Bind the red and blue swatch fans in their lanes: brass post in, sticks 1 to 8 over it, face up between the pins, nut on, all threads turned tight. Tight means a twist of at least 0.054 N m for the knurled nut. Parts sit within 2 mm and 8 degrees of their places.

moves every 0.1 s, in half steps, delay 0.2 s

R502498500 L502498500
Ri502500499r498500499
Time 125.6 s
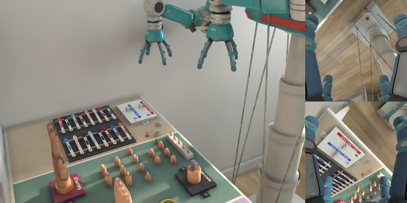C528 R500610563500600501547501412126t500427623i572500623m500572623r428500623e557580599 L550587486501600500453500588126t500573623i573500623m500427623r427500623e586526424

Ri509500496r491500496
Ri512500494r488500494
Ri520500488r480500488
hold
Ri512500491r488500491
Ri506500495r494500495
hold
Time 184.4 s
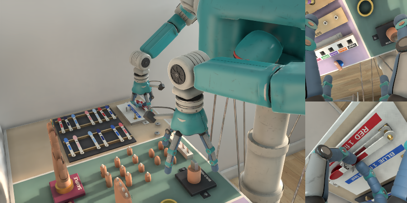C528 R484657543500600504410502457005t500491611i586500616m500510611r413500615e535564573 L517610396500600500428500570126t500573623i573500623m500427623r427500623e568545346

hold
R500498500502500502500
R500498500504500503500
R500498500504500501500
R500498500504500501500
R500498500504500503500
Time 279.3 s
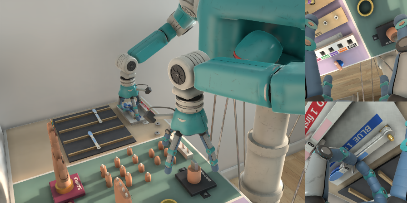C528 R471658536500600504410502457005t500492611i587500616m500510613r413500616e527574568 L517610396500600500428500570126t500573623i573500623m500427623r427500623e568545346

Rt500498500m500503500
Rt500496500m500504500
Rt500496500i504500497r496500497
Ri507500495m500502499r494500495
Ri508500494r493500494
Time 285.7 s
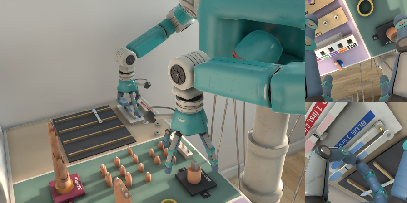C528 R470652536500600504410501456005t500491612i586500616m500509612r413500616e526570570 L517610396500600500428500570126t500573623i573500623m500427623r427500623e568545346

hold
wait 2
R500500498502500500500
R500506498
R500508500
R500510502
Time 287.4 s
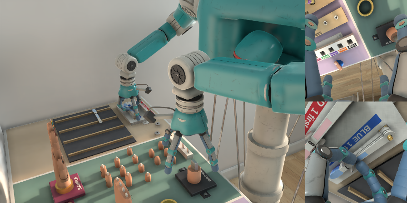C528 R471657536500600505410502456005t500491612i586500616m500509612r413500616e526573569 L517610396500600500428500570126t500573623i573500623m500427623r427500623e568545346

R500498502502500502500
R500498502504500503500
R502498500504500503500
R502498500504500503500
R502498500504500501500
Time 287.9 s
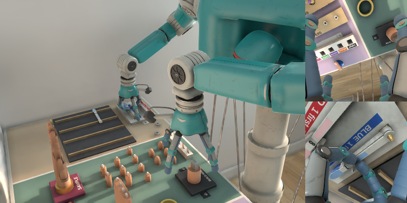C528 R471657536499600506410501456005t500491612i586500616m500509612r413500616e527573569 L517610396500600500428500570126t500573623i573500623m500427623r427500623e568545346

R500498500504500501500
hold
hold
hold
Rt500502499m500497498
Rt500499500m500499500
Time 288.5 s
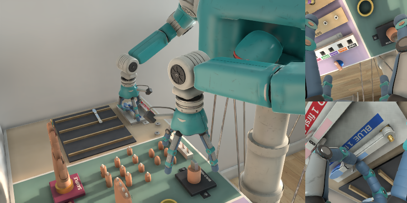C528 R471657536497600509410502456005t500491611i586500616m500509612r413500616e526574568 L517610396500600500428500570126t500573623i573500623m500427623r427500623e568545346

Rt500498500m500502500
Rt500497500m500503500
Rt500496500i502500499m500505500r498500498
Ri506500496r494500496
Ri507500495m500502499r493500494
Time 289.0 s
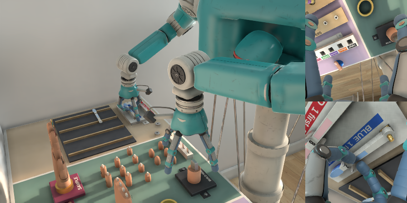C528 R471657536497600509410502456008t500489612i587500616m500511612r413500616e526574568 L517610396500600500428500570126t500573623i573500623m500427623r427500623e568545346

Ri507500495r493500495
R498488500r495500496
R494472501i503500497
R474466497498502500500
R443476491496502499500i502500498
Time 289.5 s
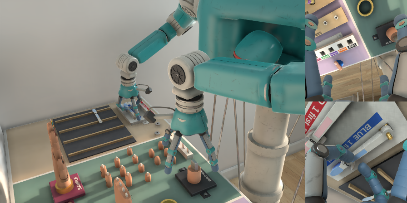C528 R470656536497600509410502456013t500487611i595500610m500513611r405500609e526573569 L517610396500600500428500570126t500573623i573500623m500427623r427500623e568545346

R417488487495502497500i502500498
R405496487495502497500i502500498
R407498485495502497500i502500498
R415496487494502499500
R429502490494502499500i502500498
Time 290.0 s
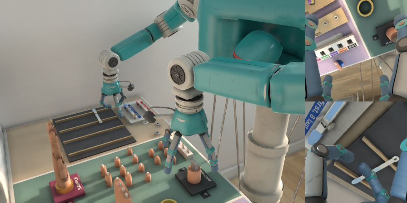C528 R451652533500600505409502458013t500487611i593500612m500513611r404500609e513574565 L517610396500600500428500570126t500573623i573500623m500427623r427500623e568545346

R447516491496502499500
R466524495498502500500
R486524499i504500496
R498518500
R502508500500500500500
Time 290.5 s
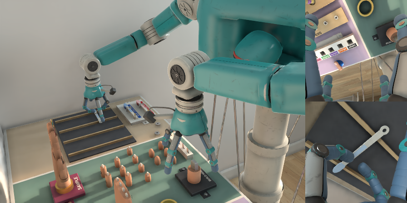C528 R436656531501600501409501460013t500487611i591500613m500513611r404500609e499579557 L517610396500600500428500570126t500573623i573500623m500427623r427500623e568545346

hold
hold
R500504500
R502512500
R502512500
R500508500
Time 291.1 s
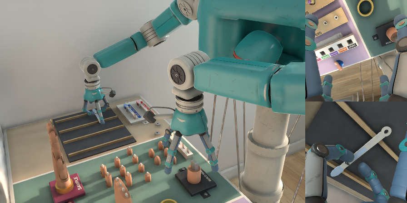C528 R436658531501600501409501460013t500487611i592500612m500513611r404500609e499581555 L517610396500600500428500570126t500573623i573500623m500427623r427500623e568545346

hold
R502500500
hold
hold
hold
Rt500505500m500495500
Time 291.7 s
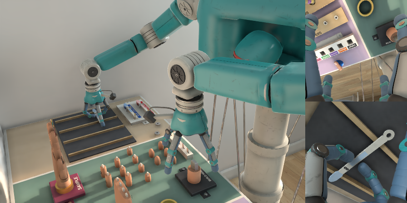C528 R436660531501600501409501460013t500487611i592500612m500513611r404500609e499582555 L517610396500600500428500570126t500573623i573500623m500427623r427500623e568545346

hold
Rt500505500m500495500
Rt500505500m500494500
Rt500502498m500497498
Rt500502497i502500498m500496496r502500502
R500494502i501500499r503500503
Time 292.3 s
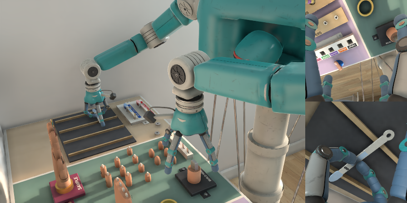C528 R436660531501600501409501460005t500491612i592500612m500510613r404500609e499582555 L517610396500600500428500570126t500573623i573500623m500427623r427500623e568545346

R500480500t500502498i500500499r504500503
R504464501i501500500m500497498r503500503
R512450502
R533454507502498500500i501500499r504500503
R563470511r503500502
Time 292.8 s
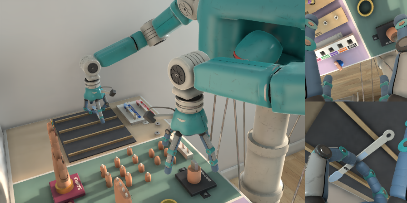C528 R437655531501600501409501460005t500491611i590500614m500509611r408500612e499580556 L517610396501600500428500570126t500573623i573500623m500427623r427500623e568545346

R585486515502498500500i498500502
R593494517502498502500i497500502r502500501
R589498514502498502500r503500502
R579500512502498500500i499500500
R564502509i499500501
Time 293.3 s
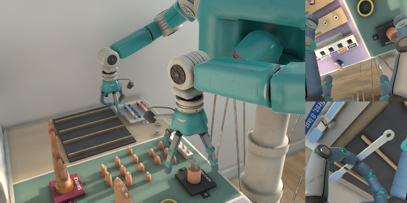C528 R458650534500600503409501458005t500491611i588500615m500509611r412500615e517572568 L517610396501600500428500570126t500573623i573500623m500427623r427500623e568545346

R553506509500498500500
R535510507
R518514504i500500499
R506512501i502500498
hold
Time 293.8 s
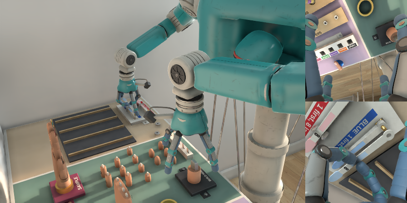C528 R470652536499600504410501457005t500491611i588500616m500509611r414500616e526570570 L517610396500600500428500570126t500573623i573500623m500427623r427500623e568545346

Ri499500501
hold
hold
R500500500
R500504500502498500500
R502506500i501500499
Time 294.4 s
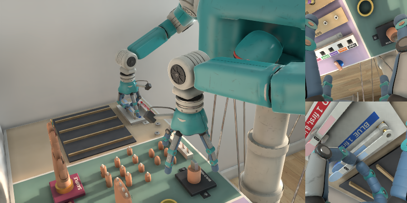C528 R471653536499600504410501457005t500491611i587500616m500509611r414500616e527571570 L517610396500600500428500570126t500573623i573500623m500427623r427500623e568545346

R502508500
R500510500
R500510500i499500500
R500506500
R500504500
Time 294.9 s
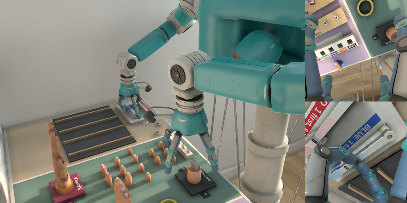C528 R471656536499600504410501456005t500491611i587500616m500509611r414500616e527572569 L517610396500600500428500570126t500573623i573500623m500427623r427500623e568545346

hold
hold
R502498502
hold
hold
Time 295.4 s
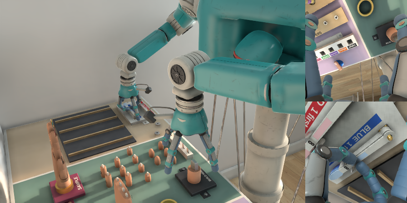C528 R471657536499600504410501456005t500491611i586500616m500509611r414500616e526573569 L517610396500600500428500570126t500573623i573500623m500427623r427500623e568545346

hold
R500498500502500500500
R500498500504500501500
R500498498504500503500
R500498498504500503500
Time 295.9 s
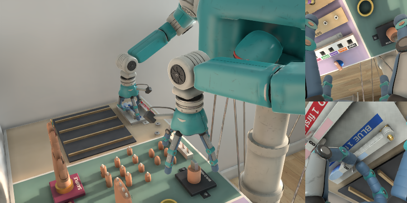C528 R471657536499600505410502456005t500491611i586500616m500509611r414500616e526573569 L517610396500600500428500570126t500573623i573500623m500427623r427500623e568545346

R500498500504500503500
R500498500
R500498500502500500500
hold
hold
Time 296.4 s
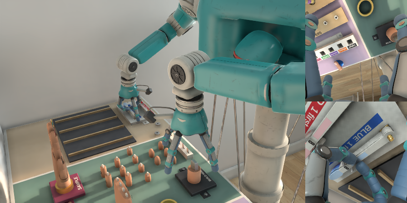C528 R471657536497600508410501456005t500491611i586500616m500509611r414500616e526574568 L517610396500600500428500570126t500573623i573500623m500427623r427500623e568545346

hold
hold
Rt500501499m500498499
Rt500500499m500499500
Rt500498500m500502500
Rt500497500m500503500
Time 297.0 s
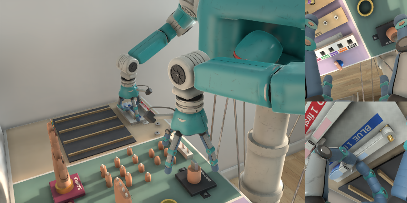C528 R470657536497600509410501456005t500491611i586500616m500509611r414500616e526574568 L517610396500600500428500570126t500573623i573500623m500427623r427500623e568545346

Rt500496501i501500499m500504500r499500499
Ri506500496r494500496
Rt500499500i508500495r492500494
Ri508500494r492500494
R502492500i505500496
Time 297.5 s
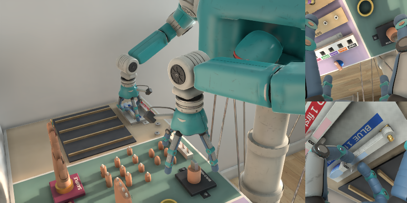C528 R470657536497600509410501456012t500487611i587500615m500512611r413500615e526574568 L517610396500600500428500570126t500573623i573500623m500427623r427500623e568545346

R502480500i502500498r497500497
R502468500r498500498
R500462500i502500498
R500462500
R502468500
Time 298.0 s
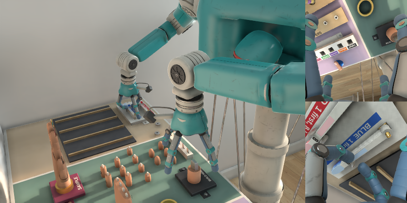C528 R471654536497600509410501456013t500487611i593500612m500513611r405500609e526572569 L517610396500600500428500570126t500573623i573500623m500427623r427500623e568545346

R502478500i502500498
Ri502500498
Ri502500498
hold
hold
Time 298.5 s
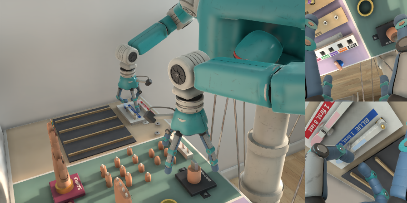C528 R471647536497600509410501456013t500487611i590500614m500513611r404500609e527568571 L517610396500600500428500570126t500573623i573500623m500427623r427500623e568545346

Rt500497502i503500498m500502502r501500501
Rt500485510i498500501m500515510r506500505
Rt500464515i490500506m500537515r514500510
Rt500452511i484500509m500548511r520500513
Rt500456503i485500508m500544504r518500511
Rt500471497m500530497r512500506
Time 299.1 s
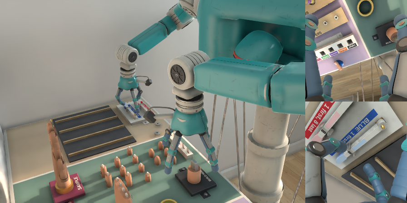C528 R471647536497600509410501456073t500456626i583500618m500542626r415500617e527568571 L517610396500600500428500570126t500573623i573500623m500427623r427500623e568545346

hold
Rr503500501
hold
R502498500500498500500t500509500i491500500m500493500r509500500
R503498496500496500500t500513500i488500500m500489500r512500500
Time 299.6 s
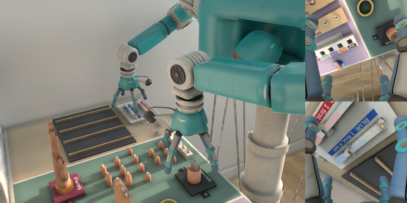C528 R471647536497600509410501456126t500427623i573500623m500572623r427500623e527568571 L517610396500600500428500570126t500573623i573500623m500427623r427500623e568545346

R505498493500494500500i489500500m500489500r511500500
R506500491500494500500t500509499i490500499m500490499r511500499
R508500489500492500500t500506500i489500500m500490500r511500500
R509500487498490500500t500505500i489500500m500489500r511500500
R511500488498490498500t500505500i489500500m500489500r512500500
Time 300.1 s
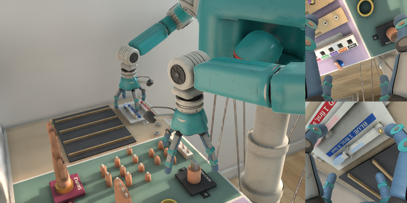C528 R472647534497600509413502451100t500443623i556500623m500556623r444500623e527568571 L517610396500600500428500570126t500573623i573500623m500427623r427500623e568545346

R513500486500490498500t500506500i489500500m500489500r512500500
R513500484500488500500t500507500i489500500m500489500r512500500
R512500482500486500500t500508500i488500500m500488500r512500500
R514500482498486498500t500509500i488500500m500488500r512500500
R514500480498484498500t500509500i488500500m500488500r512500500
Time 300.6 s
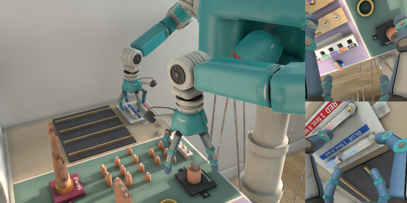C528 R475648530497600508418502443079t500451623i542500623m500543624r459500623e526568571 L517610396500600500428500570126t500573623i573500623m500427623r427500623e568545346

R516502479500482500500t500511500i487500500m500487500r512500500
R517502477500482500500t500512500i487500500m500487500r512500500
R519502477498482498500t500512500i494500500m500494500r506500500
R519502475498480498500t500512500i494500500m500494500r506500500
R520502473498480500500t500507500i497500499m500497499r502500499
